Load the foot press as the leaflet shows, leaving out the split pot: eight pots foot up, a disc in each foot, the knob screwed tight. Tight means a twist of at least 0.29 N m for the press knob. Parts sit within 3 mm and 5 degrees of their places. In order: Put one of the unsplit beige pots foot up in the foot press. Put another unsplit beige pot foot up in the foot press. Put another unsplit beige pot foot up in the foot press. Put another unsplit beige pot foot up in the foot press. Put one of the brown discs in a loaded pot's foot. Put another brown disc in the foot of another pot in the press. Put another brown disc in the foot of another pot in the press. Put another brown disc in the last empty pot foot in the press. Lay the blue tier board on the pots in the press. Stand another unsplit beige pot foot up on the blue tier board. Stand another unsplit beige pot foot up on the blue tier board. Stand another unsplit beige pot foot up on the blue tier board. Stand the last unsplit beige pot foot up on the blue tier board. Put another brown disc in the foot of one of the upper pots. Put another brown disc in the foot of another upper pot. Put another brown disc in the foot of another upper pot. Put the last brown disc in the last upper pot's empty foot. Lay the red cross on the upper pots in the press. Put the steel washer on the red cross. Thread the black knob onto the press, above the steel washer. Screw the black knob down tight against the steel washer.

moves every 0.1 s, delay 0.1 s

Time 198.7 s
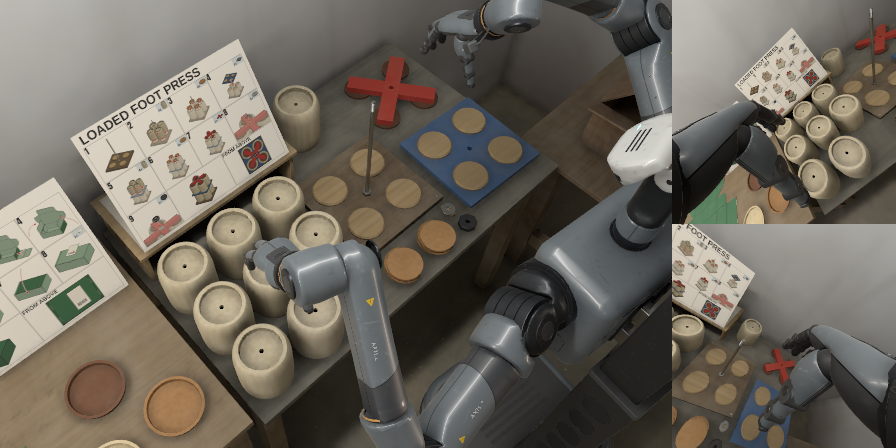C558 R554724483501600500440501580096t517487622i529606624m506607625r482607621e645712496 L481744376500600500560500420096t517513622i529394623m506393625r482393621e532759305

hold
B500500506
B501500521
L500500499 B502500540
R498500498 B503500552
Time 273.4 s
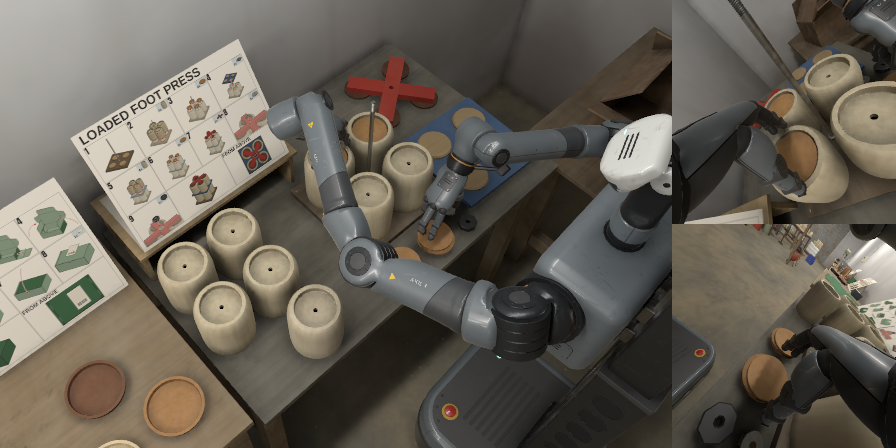C558 R563829461499600498434498425095t516491623i529602625m506603624r487540566e664795494 L497802492501600501435502424087t516503624i528401626m506400624r487458557e517766397

R497506495 L504476481r500501505
L506481472r500501505
L508489462t501501500i500499500r500500504e485510461
L510496455r500500503
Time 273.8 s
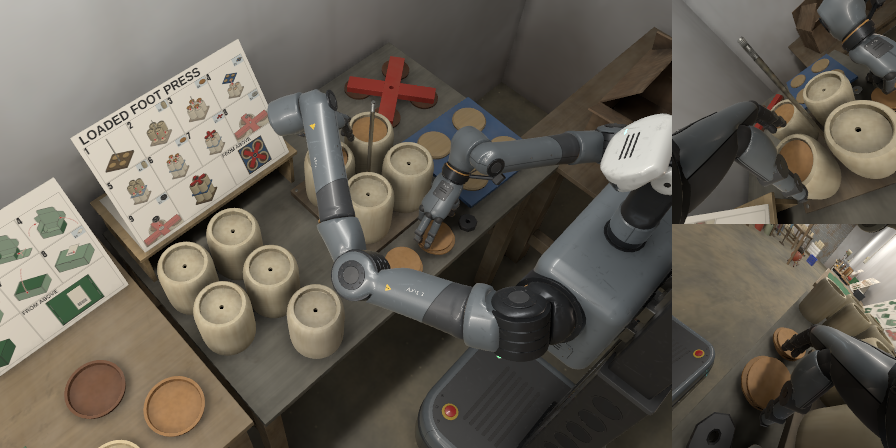C558 R561832458499600498435498424095t516491623i529602625m506603624r487540566e662796493 L498792485501600502435502424094t516508623i529398625m506397624r487460563e512767389

L511501452r500500502
L513505451
R500500500 L514507452499502499500
L515508453499503499500
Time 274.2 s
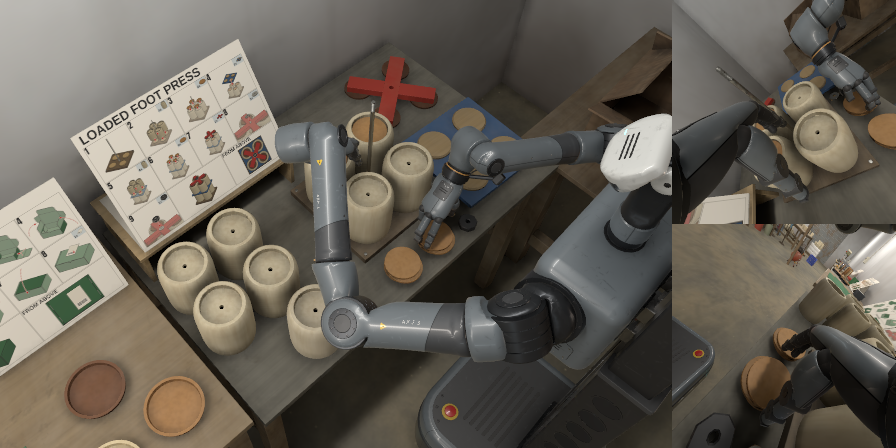C558 R561832458499600498435498424095t516491623i529602625m506603624r487540566e662796493 L503791465501600502435502424095t517509623i529399625m506397624r487460566e508773368

L517509453499504499500
L519510454498504500500
L520511455498504500500
L520511456499504500500
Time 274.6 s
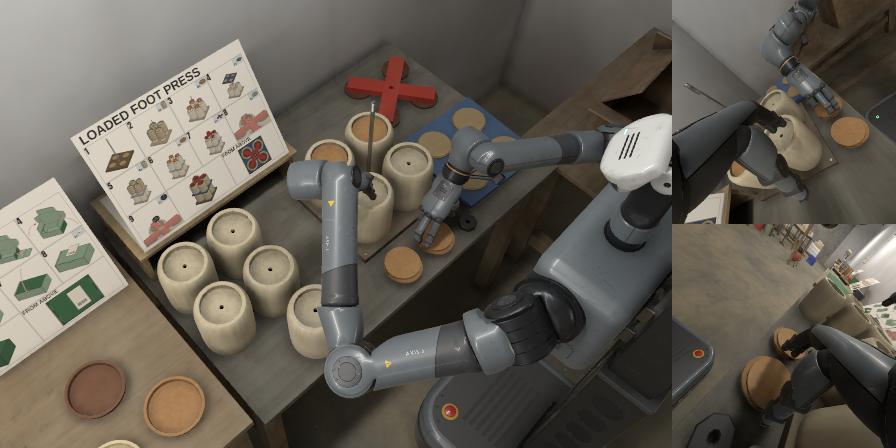C558 R561832458499600498435498424095t516491623i529602625m506603624r487540566e662796493 L511795445500600501431501427095t517509623i529399625m506397624r487460567e510777348

L518510461499503500500
L515509467499503499500
L511507476
L507505485
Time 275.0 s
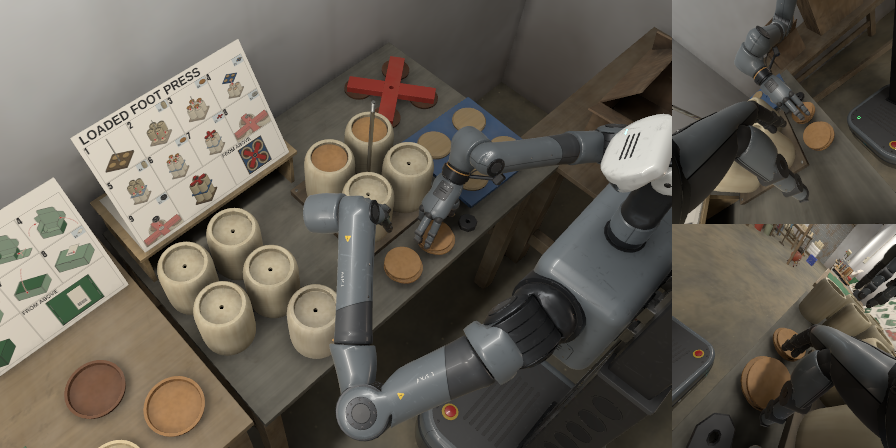C558 R561832458499600498435498424095t516491623i529602625m506603624r487540566e662796493 L518799428500600501428500431095t517509623i529399625m506397624r487460567e516778331

L503502492499501500500
hold
L500500499
hold
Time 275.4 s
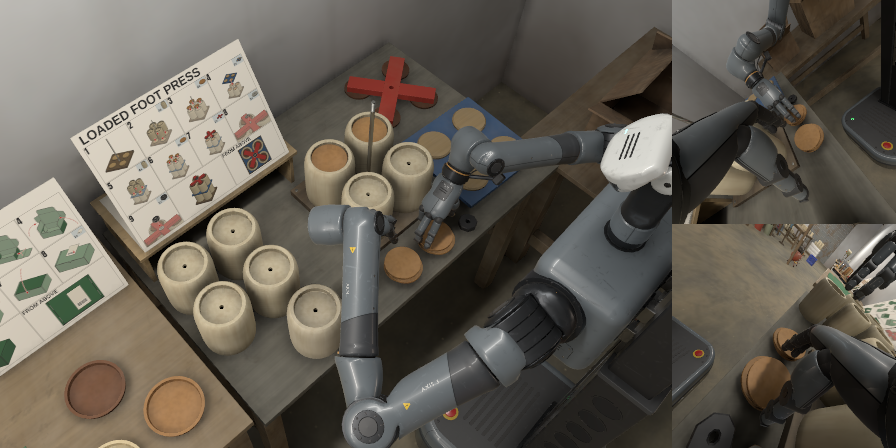C558 R561832458499600498435498424095t516491623i529602625m506603624r487540566e662796493 L520800424500600500427500432095t517509623i529399625m506397624r487460567e517778327

hold
R500506500
R500511499500500501500
R500514499
R500514499
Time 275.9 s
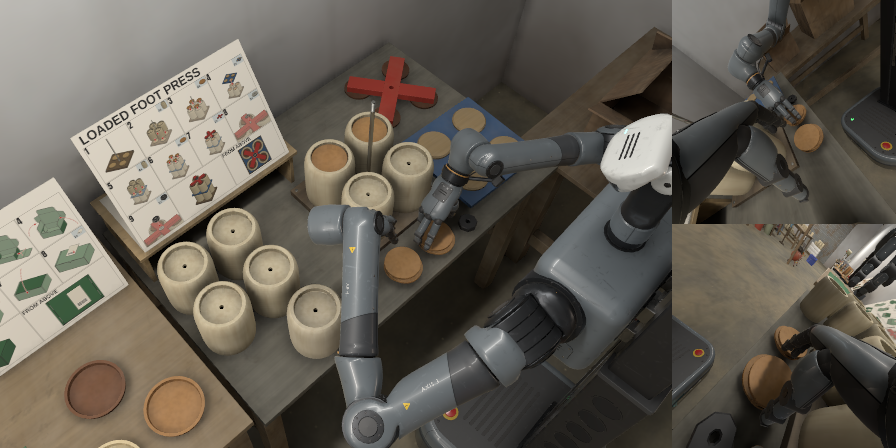C558 R561835458499600498434498424095t516491623i529602625m506603624r487540566e663797492 L520800424500600500427500432095t517509623i529399625m506397624r487460567e517778327

R500513500
R500510500
R500506500
hold
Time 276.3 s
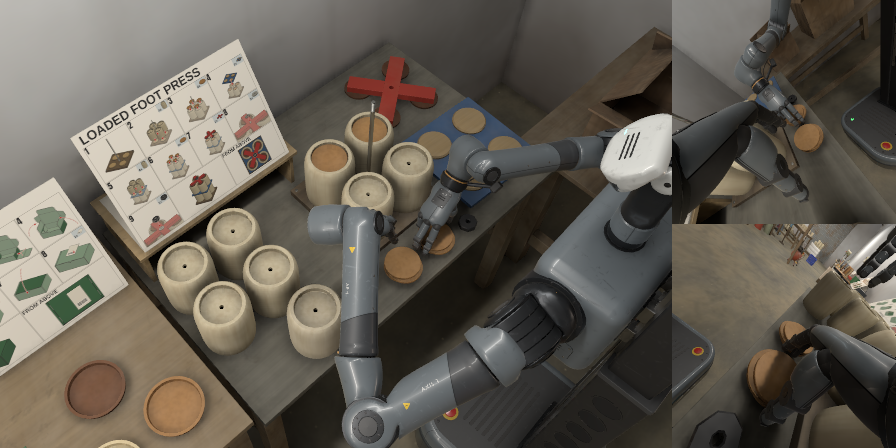C558 R561840458499600498434498424095t516491623i529602625m506603624r487540566e663798491 L520800424500600500427500432095t517509623i529399625m506397624r487460567e517778327

hold
Rt500506501i500498500m500497500
Rt500511501i499492500m500491500
Rt500513500i499489499m500487500
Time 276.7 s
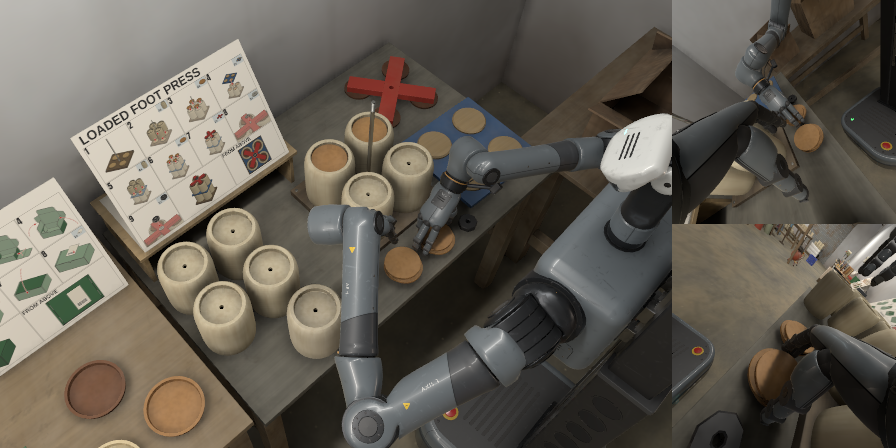C558 R561841458499600498435498424090t516494623i528600625m506601624r487540566e664798491 L520800424500600500427500432095t517509623i529399625m506397624r487460567e517778327

Rt500504500i499490499m500489500
Ri500501501m500499501
Rt501510502i500499502m500498501r500501498
Rt501518502i500496502m500496500r500500497
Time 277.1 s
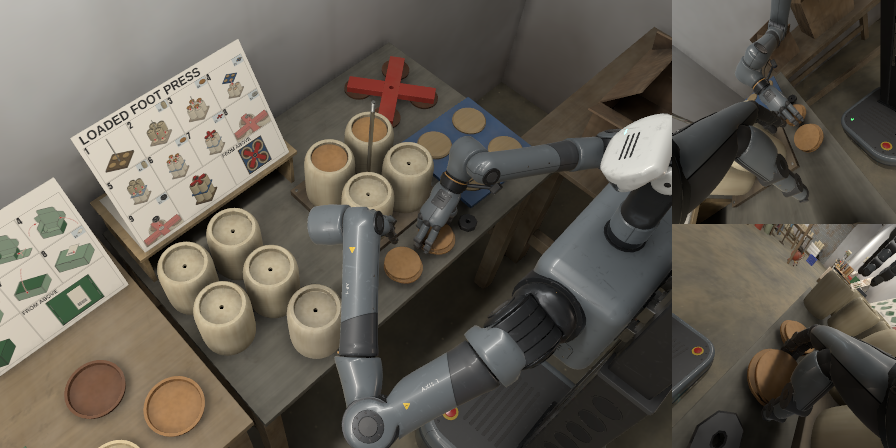C558 R561841458498600498435498424082t516497623i528596625m506595625r487540566e664798491 L520800424500600500427500432095t517509623i529399625m506397624r487460567e517778327

Rt501518501i500492501m500493499r500500497
Rt501515501m500492500r500500497
Rm500491500r500500497
Rr500500497
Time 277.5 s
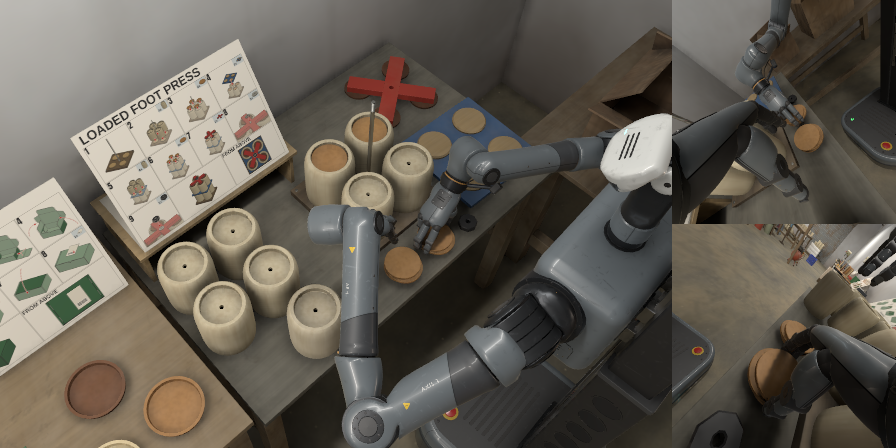C558 R561841458499600498435498424079t517500624i528596625m506596625r487540562e664798491 L520800424500600500427500432095t517509623i529399625m506397624r487460567e517778327

Rr500500497
hold
R500498500m500492500r500501498
R500493500
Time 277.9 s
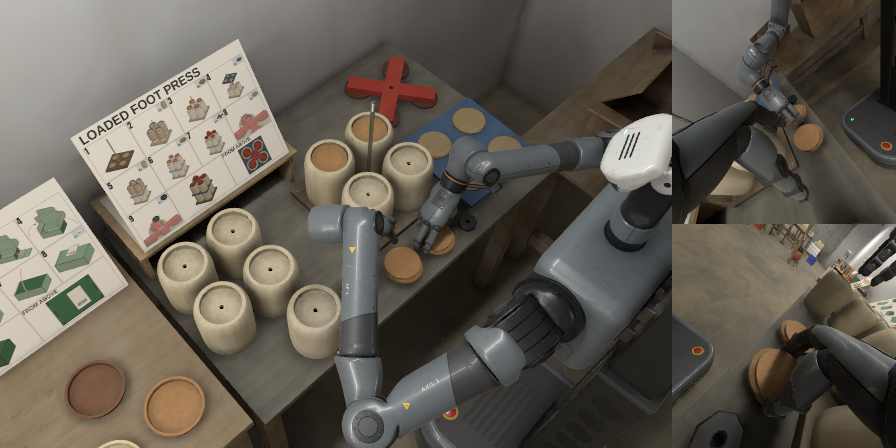C558 R561841458499600498435498424079t517500624i528596625m506596625r487540559e664798491 L520800424500600500427500432095t517509623i529399625m506397624r487460567e517778327

R500486500
R500479500r500501498
R499472501
R498463502
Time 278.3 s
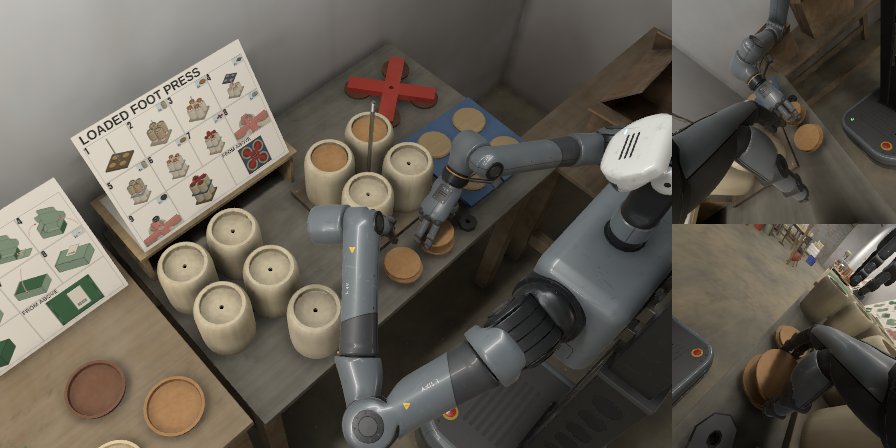C558 R561834458498600498435498424079t517500624i528596625m506596625r487542557e663797492 L520800424500600500427500432095t517509623i529399625m506397624r487460567e517778327

R496456504
R495453505
R494452507
R493452511
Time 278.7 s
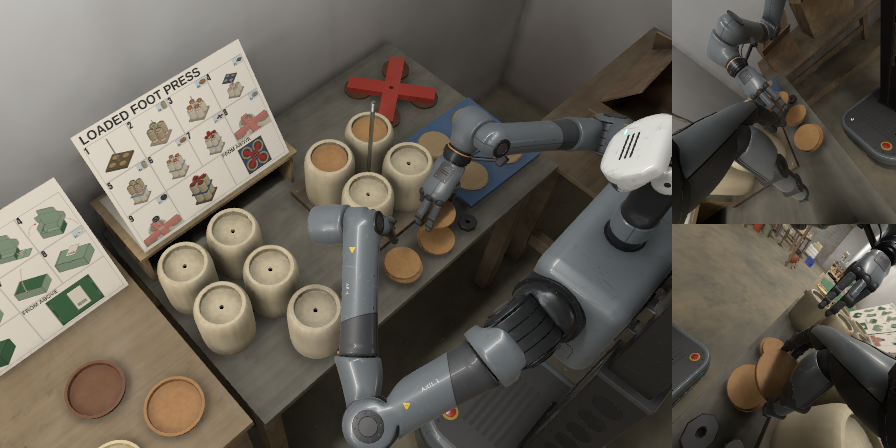C558 R559815460498600498435498424079t517500624i528596625m506596625r487542556e659792497 L520800424500600500427500432095t517509623i529399625m506397624r487460567e517778327

R491455516
R487461523
R484469529
R483479534
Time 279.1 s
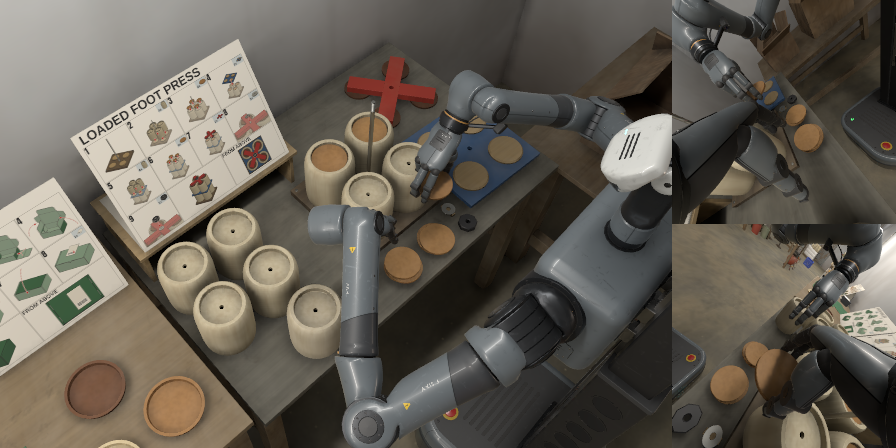C558 R554796468499600498435498424079t517500624i528596625m506596625r487542556e651784502 L520800424500600500427500432095t517509623i529399625m506397624r487460567e517778327

R482487537
R483498537
R485507534
R488516526
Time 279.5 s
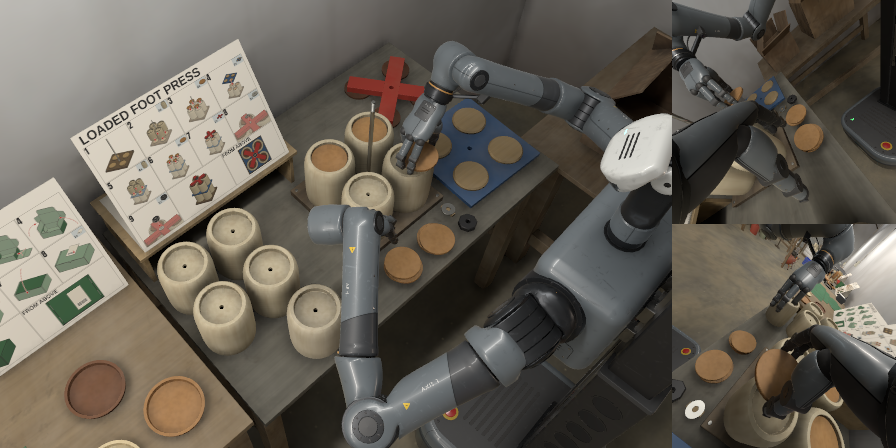C558 R547793484499600498435498424079t517500624i528596625m506596625r487542556e644779504 L520800424500600500427500432095t517509623i529399625m506397624r487460567e517778327

R492521518
R496521510
R499517504
R500514501
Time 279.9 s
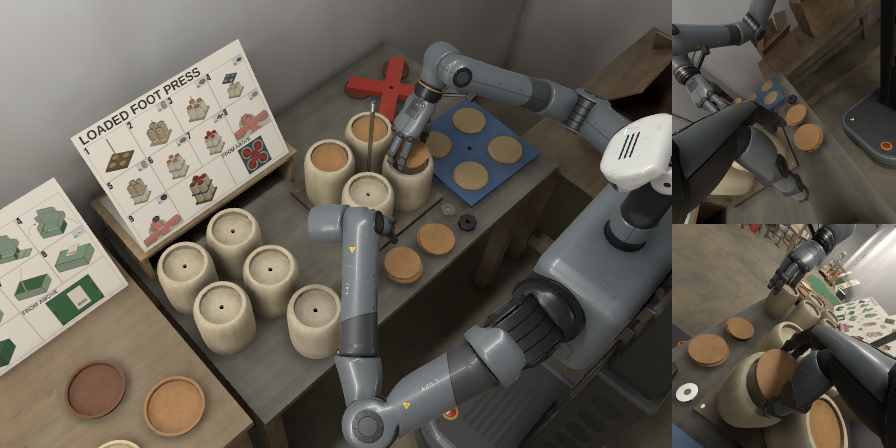C558 R544801490499600498435498424079t517500624i528596625m506596625r487542556e642780503 L520800424500600500427500432095t517509623i529399625m506397624r487460567e517778327

R500511500
R500506500
R500503500
hold
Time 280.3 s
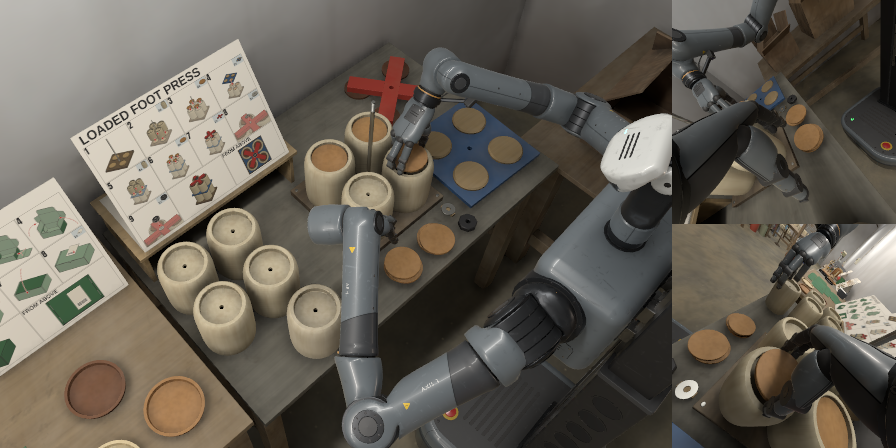C558 R543805491499600498435498424079t517500624i528596625m506596625r487542556e642781502 L520800424500600500427500432095t517509623i529399625m506397624r487460567e517778327

hold
R501502500 L503506503
L507512506500501500500
L512519509500502500500
Rt500511501i500494501m500494500r500501500 L516524512501503500500
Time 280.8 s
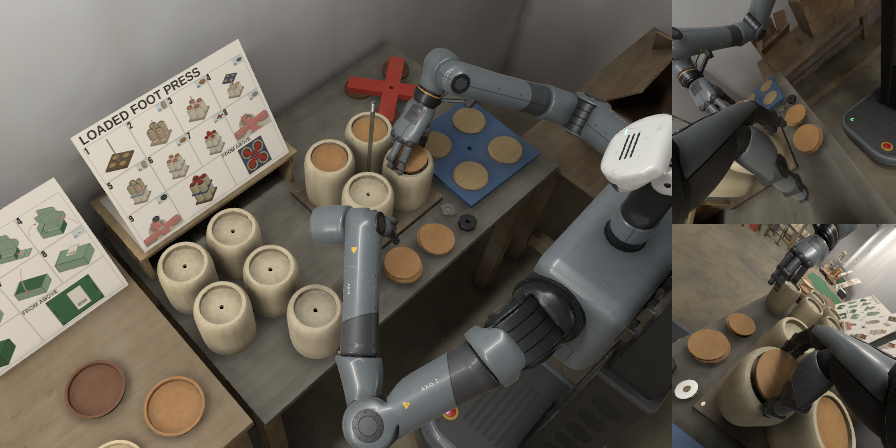C558 R543805490498600498435498424079t516500624i528596625m506596625r487542556e643781502 L522803425500600500427500432095t517509623i529399625m506397624r487460567e518779327

Rt500504500i500498500m500498500r500501500 L520530515501503499500
Rt500499500i500501500m500501500r500499500 L522534517501503499500
Rt500499500i500502500m500502500r500499500 L522535518500503500500
R501500500t500499500i500502500m500502500 L522534518501503500500
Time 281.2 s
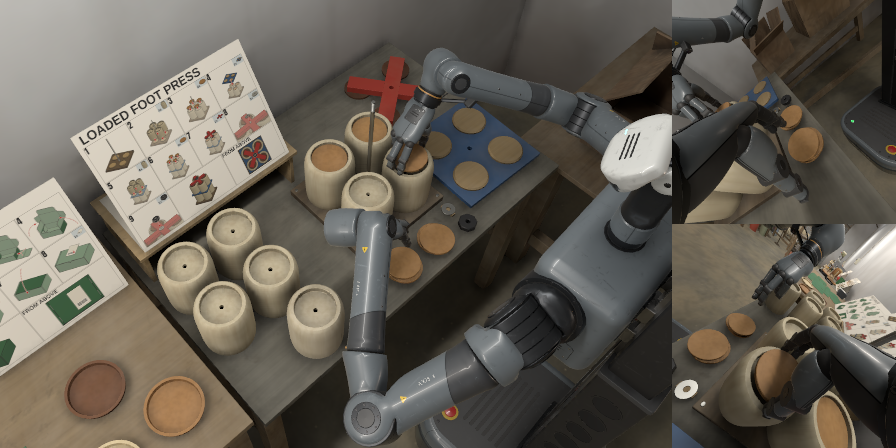C558 R544805491498600498435498424081t516499624i528597625m506596624r486543556e643782502 L530815431501600500424501435095t517509623i529399625m506397624r487460567e519785332

R501494500t500498500i500502500m500503500 L520531515501503500500
R501487500t500495500i500503500m500506500r500500502 L517526512501503500500
R503480498t501494500i500503500m500505500r500499505 L512518509
R508478496m500503500r500499507 L508512506
